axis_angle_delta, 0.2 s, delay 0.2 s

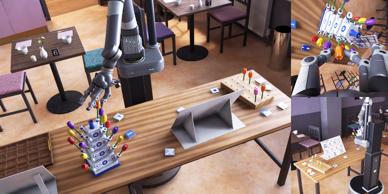R 451 -258 349, 27 -44 -86, 61 -61 51, 27, tips 0 -27 176, 30 101 174, 0 23 178, -30 100 175. Base. Camera 1730 -144 1296, -79 9 -60, 19 98 -10

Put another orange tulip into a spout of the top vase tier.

position: -1.6 1.1 3.1; gripper: 4.8; thumb: 0.0 -0.9 0.0; index: 0.0 1.3 -0.9; middle: 0.0 1.1 0.0; ring: 0.0 1.5 -1.0
base: 0.0 0.0 0.0
